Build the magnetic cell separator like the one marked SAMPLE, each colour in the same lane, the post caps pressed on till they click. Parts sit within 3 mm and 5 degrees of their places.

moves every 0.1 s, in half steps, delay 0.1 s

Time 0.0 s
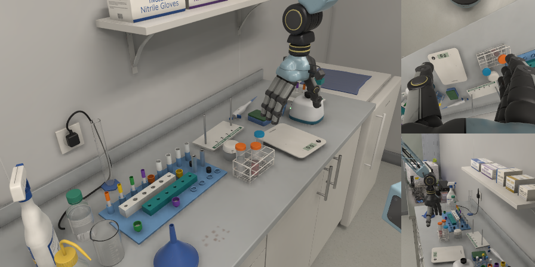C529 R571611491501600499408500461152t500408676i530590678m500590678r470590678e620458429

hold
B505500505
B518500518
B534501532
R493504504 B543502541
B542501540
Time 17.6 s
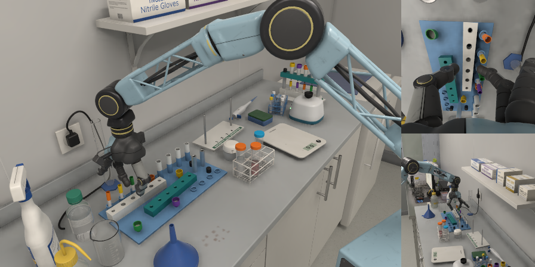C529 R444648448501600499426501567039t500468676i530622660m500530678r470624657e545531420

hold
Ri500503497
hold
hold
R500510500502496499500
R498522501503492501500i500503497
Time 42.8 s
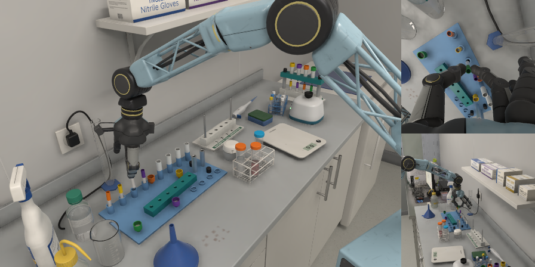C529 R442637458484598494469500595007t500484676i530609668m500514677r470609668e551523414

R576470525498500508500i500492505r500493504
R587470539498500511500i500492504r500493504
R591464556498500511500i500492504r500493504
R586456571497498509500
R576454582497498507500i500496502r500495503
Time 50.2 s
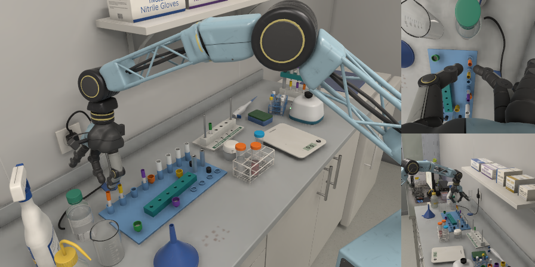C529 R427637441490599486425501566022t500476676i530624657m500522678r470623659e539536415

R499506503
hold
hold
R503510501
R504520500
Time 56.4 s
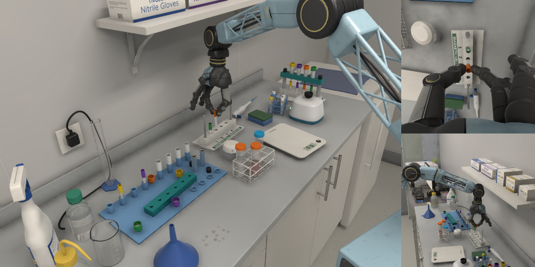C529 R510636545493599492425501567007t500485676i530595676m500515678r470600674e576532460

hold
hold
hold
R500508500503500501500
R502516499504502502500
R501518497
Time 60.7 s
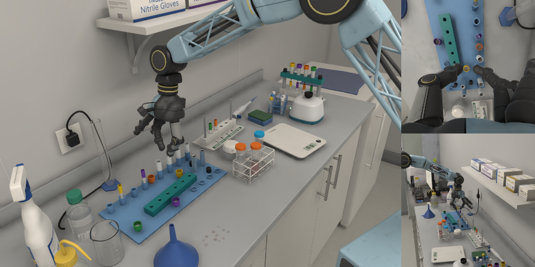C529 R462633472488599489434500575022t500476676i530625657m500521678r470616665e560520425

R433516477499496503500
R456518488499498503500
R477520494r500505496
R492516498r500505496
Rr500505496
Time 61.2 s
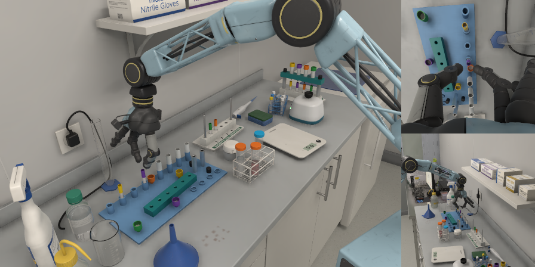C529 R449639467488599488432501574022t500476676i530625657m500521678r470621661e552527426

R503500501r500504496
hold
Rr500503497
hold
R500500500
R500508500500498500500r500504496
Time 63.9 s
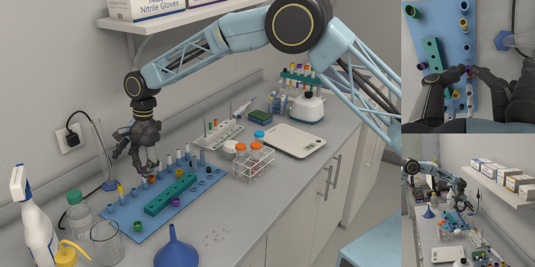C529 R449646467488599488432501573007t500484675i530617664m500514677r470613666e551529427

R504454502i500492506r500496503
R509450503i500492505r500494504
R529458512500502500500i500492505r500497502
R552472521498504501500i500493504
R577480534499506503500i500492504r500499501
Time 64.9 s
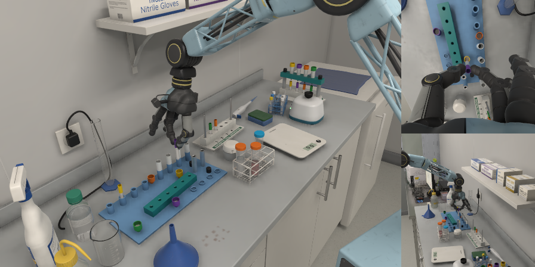C529 R481627484483598487438500578007t500484675i530595676m500514677r470603673e575511428

R589462578
R587470587
R583492592500498500500
R577514593498494501500
R571536595498492501500
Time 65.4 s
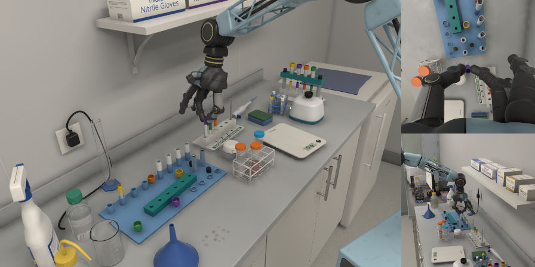C529 R506623510482597486436500577007t500484675i530595676m500514677r470603673e586510436

R564548599500492500500
R553550601502490499500
R541548604502492499500
R524534604503494498500
R508516602506498498500
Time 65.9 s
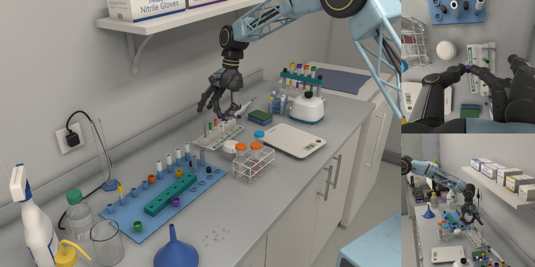C529 R517634536484598485431500572007t500484675i530595676m500514677r470603673e585523455

R494500587508500497500
R490494569507502496500
R488498544
R491508523
R497508509502502499500
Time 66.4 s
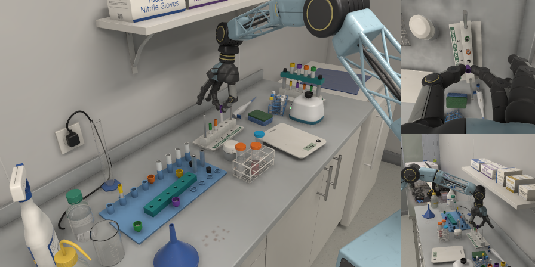C529 R515635552486598488431499572007t500484675i530595676m500514677r470603673e581534464

R499504503
hold
hold
R500500500
hold
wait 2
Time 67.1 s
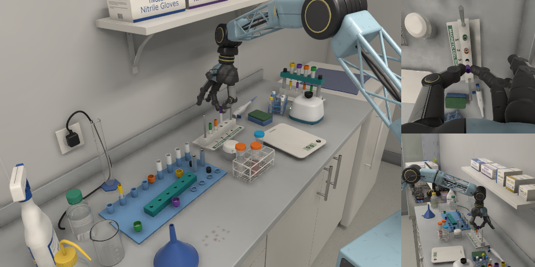C529 R515636552487598489432499573007t500484675i530595676m500514677r470603673e581534464

R500508500502500503500
R501518497503500505500
R501518497
R500516500501500502500
R500522500
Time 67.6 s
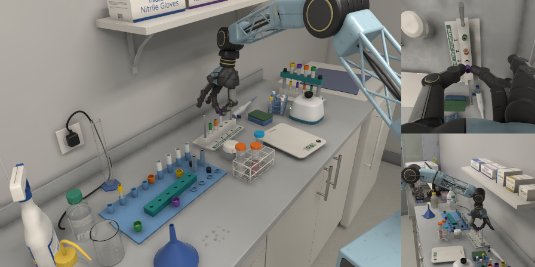C529 R515640552484598491432496573007t500484675i530595676m500514677r470603673e582533464

R502528499
R500530500
R500526500
R500518500
R500508500
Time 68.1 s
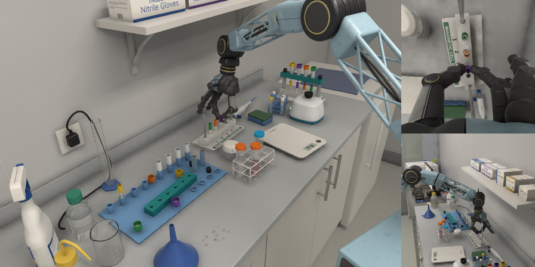C529 R515647552484598491432496573007t500484675i530595676m500514677r470603673e581536466

hold
hold
R500498500t500504499m500493498r500502499
Rt500500501m500499500r500501500
R500498500t500499500m500501500
hold
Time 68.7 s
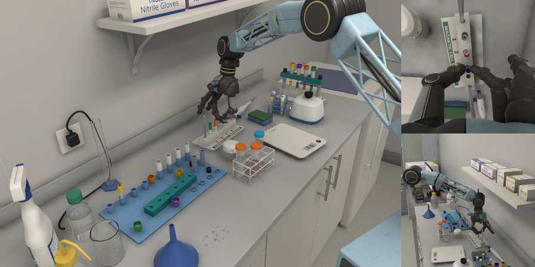C529 R515647552484598491432496573009t500483676i530595676m500515678r470603673e581535466

Rt500499499m500501499r500499501
R500496500t500499499i500502499m500501499r500500501
R500482500t500494500i500505497m500505500r500503498
R501466497i500515492m500505500r500510493
R501458480502500499500i500517490r500514491
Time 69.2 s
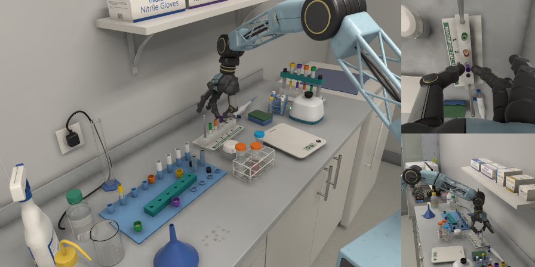C529 R515643552484598491432496573018t500478675i530601673m500519678r470603673e581534465

R502458456i500520487r500519486
R498460427501498497500i500515489r500513490
R494462409502496496500i500511492r500509492
R483466392503494493500r500505495
R473468384503492493500i500503498r500504496
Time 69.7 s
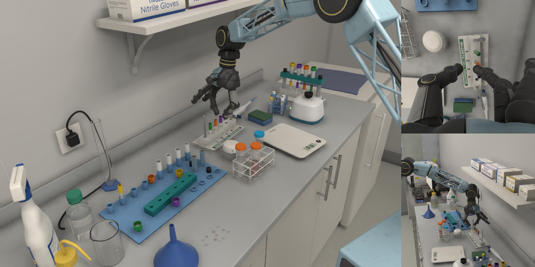C529 R514632532487599493430496571022t500476675i530624658m500521678r470620661e584519449

R457476385505490492500r500503497
R444484391505488492500r500503497e476472430
R430492395505486492500
R423496400505486492500r500503497
R420500402505484492500r500503497
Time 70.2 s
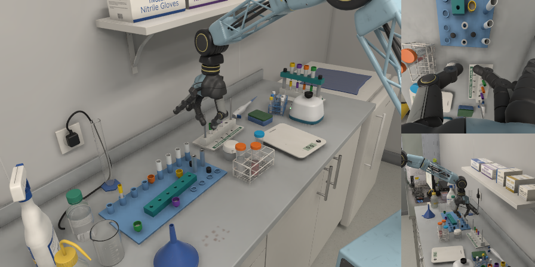C529 R498628502494600497422497563022t500476675i530625657m500521678r470618663e578511431

R420504402505482492500r500503497
R420508402506482494500
R422508401507482496500
R425508398507482496500
R427510397507482496500
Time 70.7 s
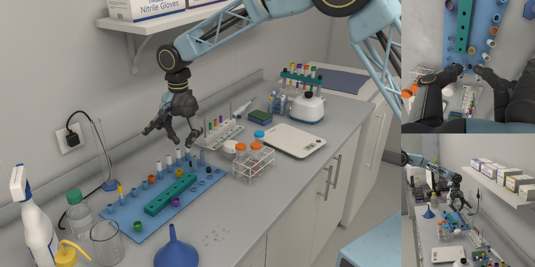C529 R477630475500600502413499548022t500476675i530625657m500521678r470616665e567513420

R425510398507484496500
R422508401507484496500
R417510408508486495500
R412510419508492495500
R407510444507498496500
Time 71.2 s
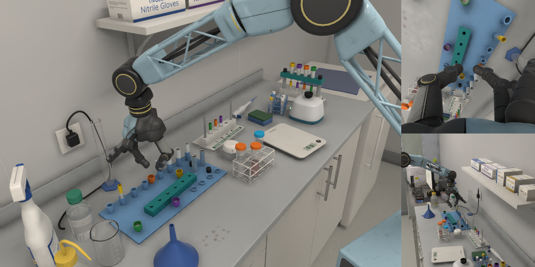C529 R454633450504599510407500537022t500476675i530625657m500521678r470616665e553520409

R407508470508504497500
R417510497508510497500
R431512511506514498500
R457520514503510498500
R480524510502504499500
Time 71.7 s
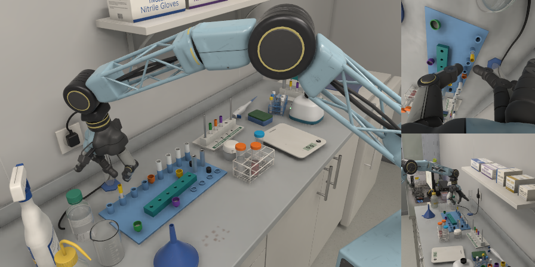C529 R434637448510598515410502544022t500476675i530625657m500521678r470616665e536537407

R493516504501502502500
R499506503
hold
hold
hold
R503508501
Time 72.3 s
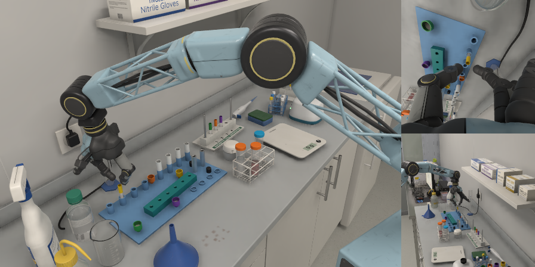C529 R433639448509598515411501545022t500476675i530625657m500521678r470616665e534539407

R504518502
R501526502
R500528500
R502526499
R503520501
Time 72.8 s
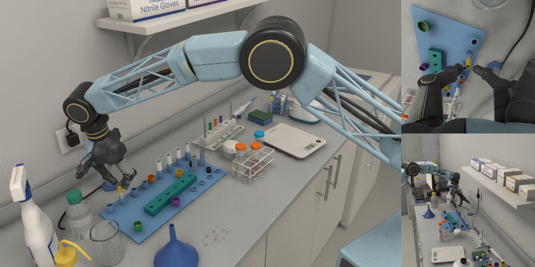C529 R434645449509598515411501545022t500476675i530625657m500521678r470616665e533540408

R501512502
R500506500
hold
hold
hold
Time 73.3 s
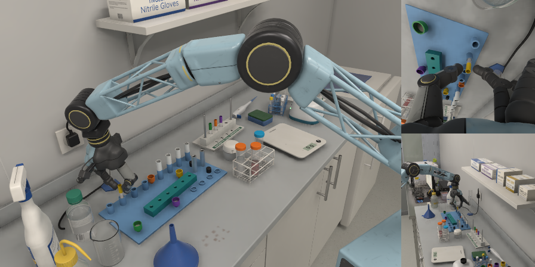C529 R434647449509598516411501545022t500476675i530625657m500521678r470616665e533541408

R500500500t500503500m500498500r500509492
R500502500t500504500m500496500
R500502500501500502500
Rt500504500m500496500
R500498500t500504500m500496500
Rt500504500
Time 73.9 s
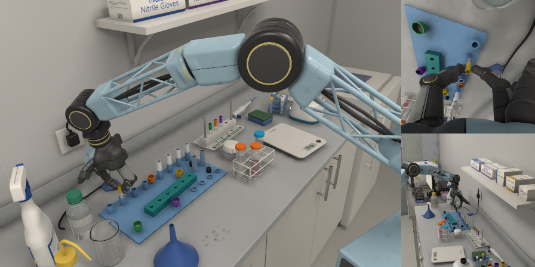C529 R434647448508598516411500545013t500481675i530625657m500517678r470620661e533541407

Rt500504500m500496500
Rt500501499m500498499
R500498500t500504498i500497502m500492497r500502498
R500494500t500507497i500493506m500487494r500498502
R500478500t500508497i500490508m500487495r500494505
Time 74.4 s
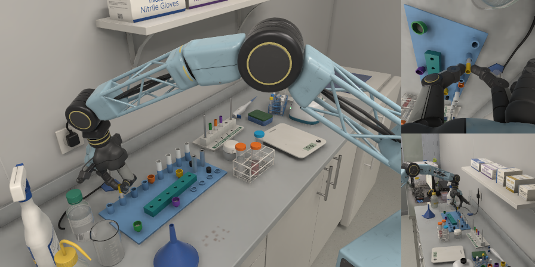C529 R434647449508598516411500545008t500483675i530621660m500514677r470619662e533541407

R503462501t500508497i500492506m500487495r500493505
R506456498i500495504r500493505
R513462499500496500500i500498501r500495504
R534474494503488498500r500494504
R560488490507482496500i500499500r500496503
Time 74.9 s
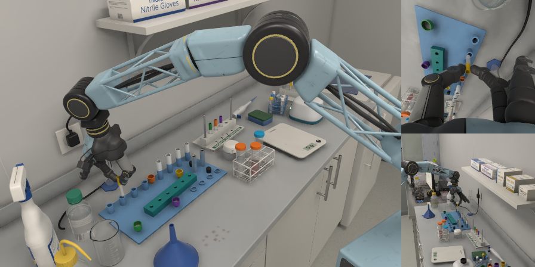C529 R436638448508598517410500543007t500483675i530609670m500514677r470611668e538534406

R581494493513476494500i500495503r500499501
R588492503515476493500i500493504
R577486519515482493500
R559478540513492494500i500495502
R538470563513506494500i500496502
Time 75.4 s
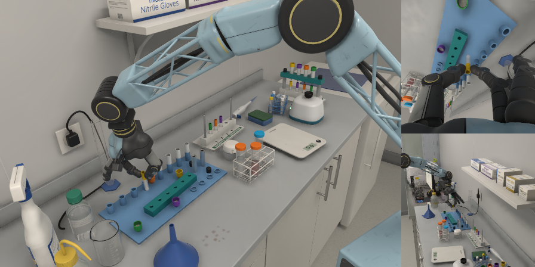C529 R456635450508595529403500525007t500483675i530602673m500514677r470608670e552519401

R525464586513516494500i500496502
R525464605512526492500i500496502
R535470613510532493500
R552482609508532495500
R569492603507530496500
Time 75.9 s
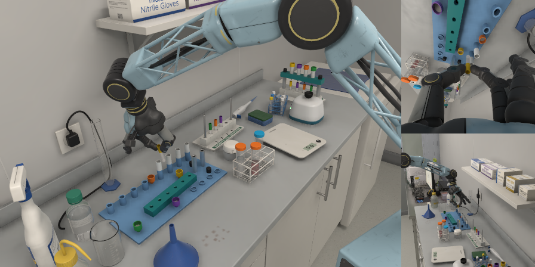C529 R465626476520591536410502544007t500483675i530597676m500514677r470608670e550522407

R584502593507526496500i500498500
R595512584505522497500
R598516577503518498500
R599518576501516497500e521490525
R599518579499512498500
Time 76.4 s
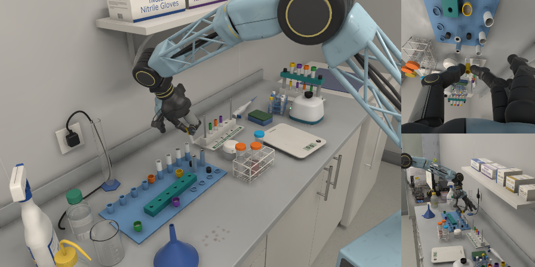C529 R490629500530589534422502563007t500483675i530594676m500514677r470608670e555520415

R595518581498508501500
R592516588495504503500
R584514593492500505500
R568510601489494509500e531506559
R552506607488488510500e523516561
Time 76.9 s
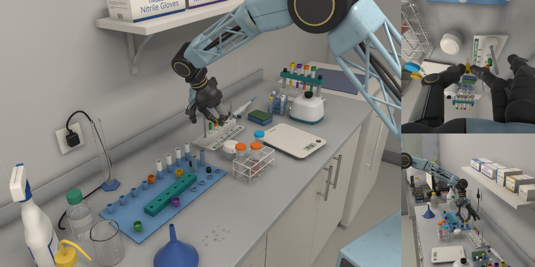C529 R514633524529592527425504566007t500483675i530594676m500513677r470608670e564519429

R536502610484482513500e508530564
R523500614481478515500e495544565
R511498602482476512500e499548572
R500496585483478511500e512546578
R497504559489486509500
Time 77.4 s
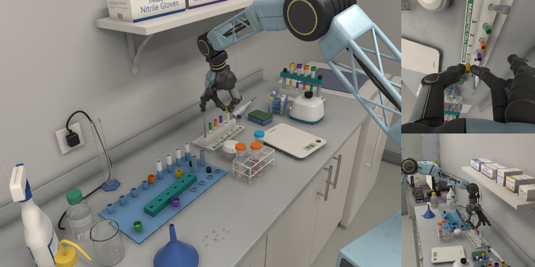C529 R521634552515598515414505550007t500483675i530594676m500513677r470608670e565531448

R497512533494492506500
R496512512
R498506504
R500502500
hold
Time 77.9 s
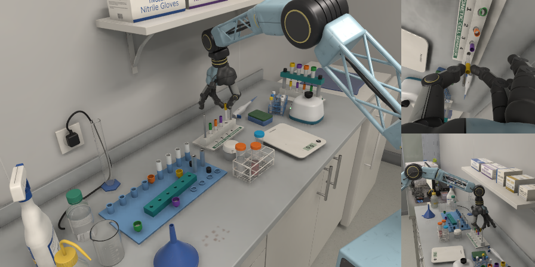C529 R520636559511599512411504546007t500483675i530594676m500513677r470608670e566534454

hold
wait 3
R501500497
hold
hold
hold
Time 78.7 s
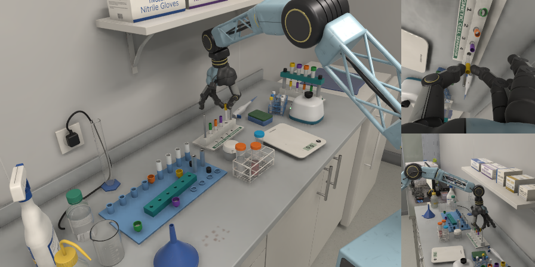C529 R520636559511599512411504546007t500483675i530594676m500513677r470608670e566534453

R500508500498498501500
R500516500499498503500
R501518502
R500516500
R500522500
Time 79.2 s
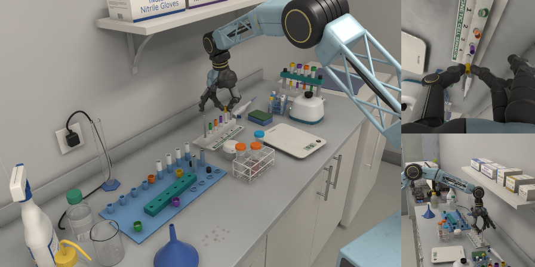C529 R520640559510599512411503545007t500483675i530594676m500513677r470608670e566535454

R500528500
R503528501
R502526499
R500518500
R500510500
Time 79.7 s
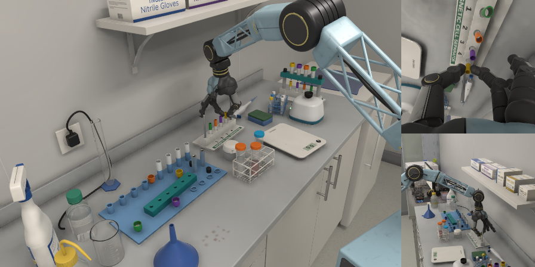C529 R520646559510599512411503545007t500483675i530594676m500514677r470608670e565537455

hold
hold
hold
R500498500t500506498m500491497
Rt500502499m500497499
Rt500499500m500500499
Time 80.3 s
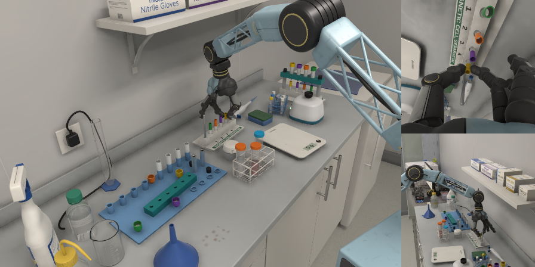C529 R520647559509599512411503545008t500483675i530594676m500514678r470608670e565537455

Rm500500499
Rt500499500m500501500
R500496500t500499500
R500480500t500497500i500502499m500503500r500501499
R501464497t500492500i500511495m500507500r500506496
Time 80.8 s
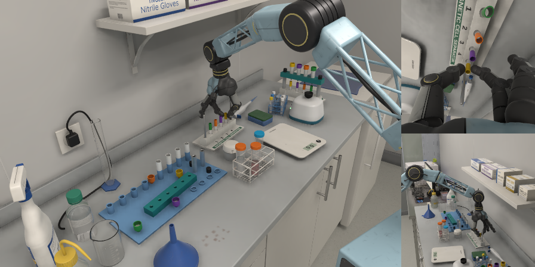C529 R520645559509599512411503545012t500481675i530595676m500516677r470608670e565536455

R502458484495504503500i500516491m500508500r500510493
R502460466492508505500i500520488r500510492
R504470440485516510500i500518488m500503501r500507494
R500480415478522514500i500514490r500509492
R496480398471528518500
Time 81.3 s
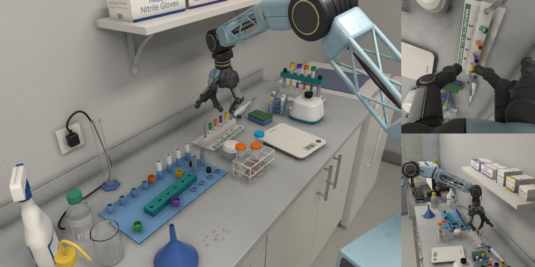C529 R520636546503600501416502554027t500474675i530620661m500524678r470616664e571527450

R485474388469532522500i500504497r500508493
R463468391471530526500i500502498r500503497
R444468398472526527500r500505496e527466471
R427478405476522525500
R419490412479520523500r500503497
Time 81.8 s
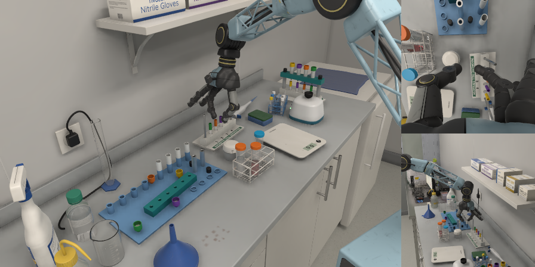C529 R508629517478595480432500574027t500474675i530624657m500524678r470621660e579516441

R432506417482522521500r500504496
R453522423484526520500
R475538433488526518500
R494550449493524514500
R500550471497516509500
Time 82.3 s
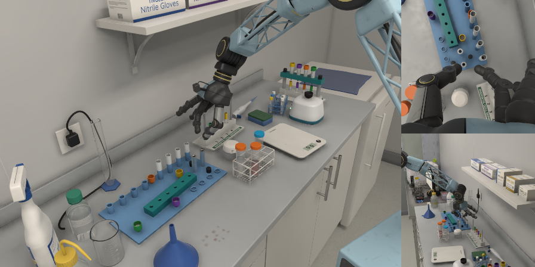C529 R497637497457587477452500588027t500474675i530624657m500524678r470621660e583511437

R502542489498506504500
R501526497
hold
R502500499
hold
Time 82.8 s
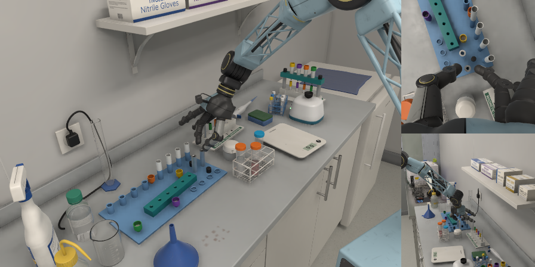C529 R497642496456587476453500588027t500474675i530624657m500524678r470621660e583512438

hold
hold
R499510498
R499520498
R499526498
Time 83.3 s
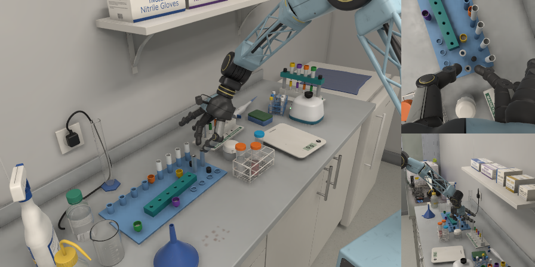C529 R497644496456587476453500588027t500474675i530624657m500524678r470621660e582513439

R500526500
R500526500
R500522500
R500514500
R500506500
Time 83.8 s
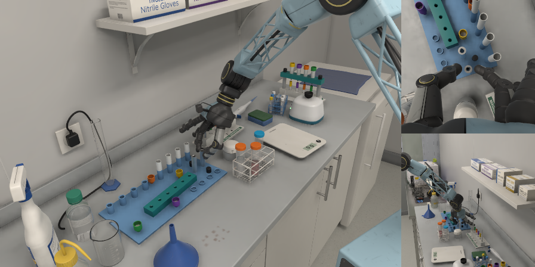C529 R497650496456587476453500588027t500474675i530624657m500524678r470621660e581516442

hold
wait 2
R500500500498500501500t500502501m500496500r500503497
R500502500t500504501m500494500e493502497
Re493502497
Rt500505500m500494500r500504496
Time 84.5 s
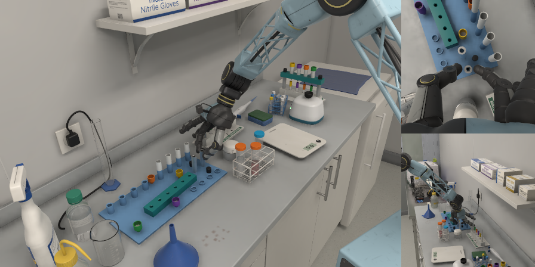C529 R497651496456586476453501588021t500476676i530624657m500520678r470620661e580516442

Rt500506500m500494500
Rt500506500m500494500
Rt500501499m500498499
Rt500504498i500498502m500492496r500503497
R500498500t500507497i500493506m500486494r500499500
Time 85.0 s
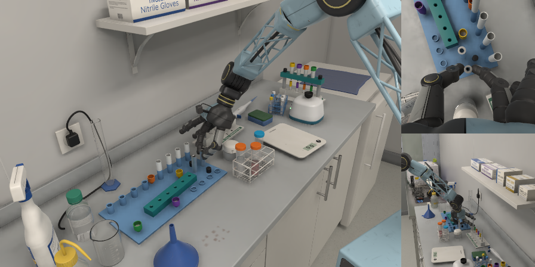C529 R497651496456586476453501588014t500480676i530624657m500517679r470620661e580516442

R500494500t500510496i500493506m500485493r500495504
R500482500i500492506r500494504
R500468500t500510496i500492506r500496503
R500452500i500492506r500498502
R498444504500502500500i500492505m500485495
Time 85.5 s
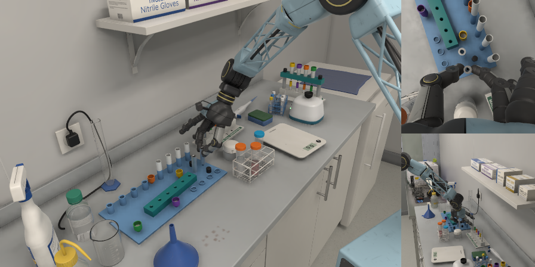C529 R496646496456586476453500588011t500481676i530614666m500515678r470608670e582514439

R493436512i500492505r500499500
R488430522502506499500i500492505r500498501
R494434542502512499500i500492505m500485494r500496502
R504440562500518500500i500492504r500494503
R516444580500522500500
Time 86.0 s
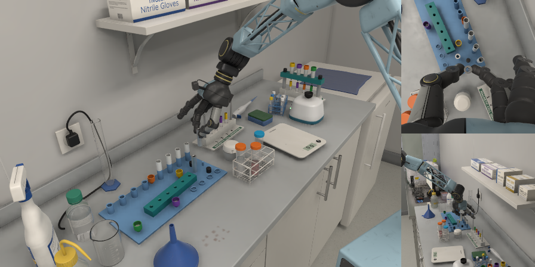C529 R495628503455587480459500591011t500481675i530601674m500515678r470606671e585510436

R519444588501526502500r500494503
R517446582501526502500i500497501r500494503
R513454572503524501500
R510466560503518501500t500509497r500496502
R506476546501514502500
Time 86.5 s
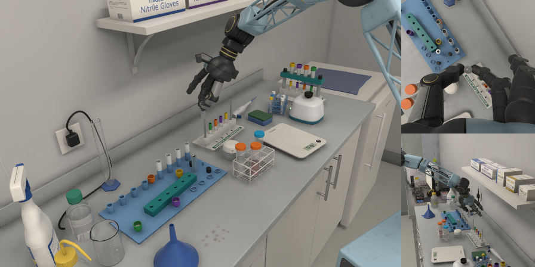C529 R499614525451587491481499598011t500481675i530595676m500515678r470597675e586511438

R505496530
R503512515500504500500
R502516506
R501508502
R500504500
